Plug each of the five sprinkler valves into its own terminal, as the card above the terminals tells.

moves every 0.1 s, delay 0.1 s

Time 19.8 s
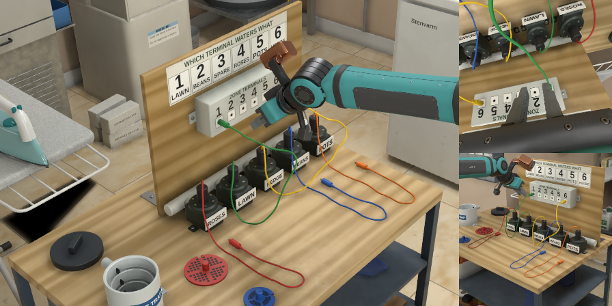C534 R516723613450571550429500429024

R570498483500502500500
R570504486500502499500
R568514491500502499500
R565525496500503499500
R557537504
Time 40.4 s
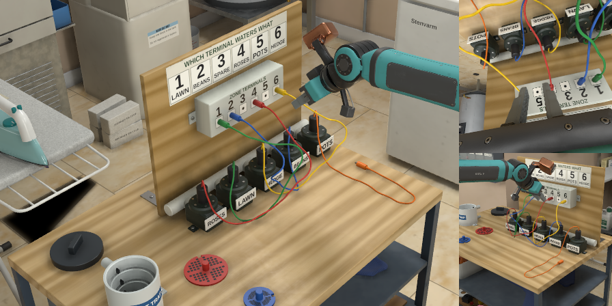C534 R538722636449571549431500428025

R566506488500502500500
R565515492
R560527498
R554538505500501499500
R545547511
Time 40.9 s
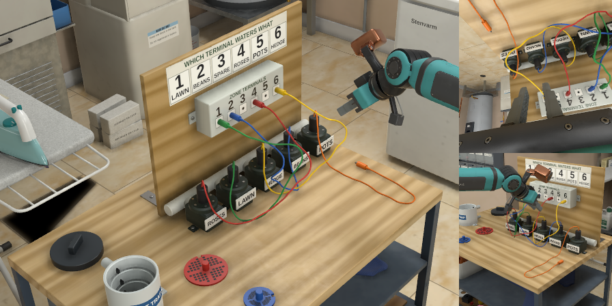C534 R565728631449570550430500429025

R536554516
R529558519500501499500
R525560521500502499500
R521561523
R518561524
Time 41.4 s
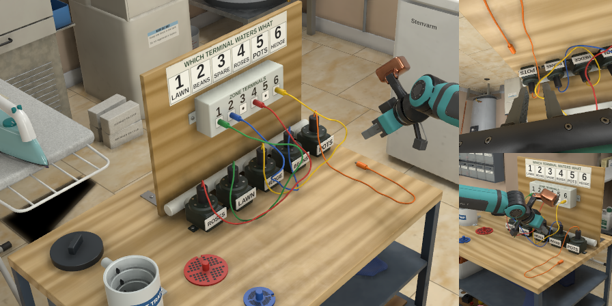C534 R578751638450571551429500430025

R514558525
R508552524
R501540521
R495528518
R493516513
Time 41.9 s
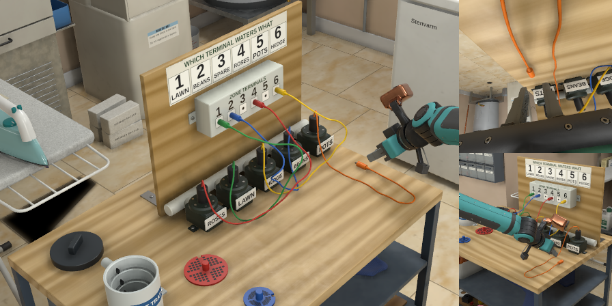C534 R582774649451571551428500430025

R495508507
hold
hold
hold
R496504504500499500500
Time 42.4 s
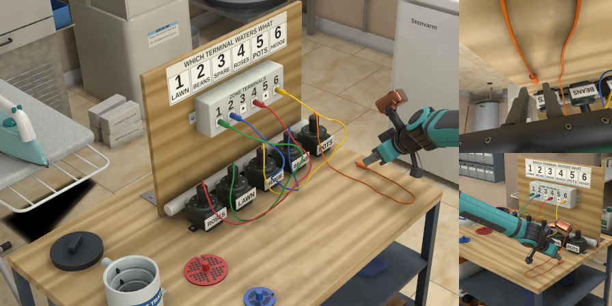C534 R580776651451571551428500430025

R492510508
R490516510500498500500
R490517509
R493514507
R496510504
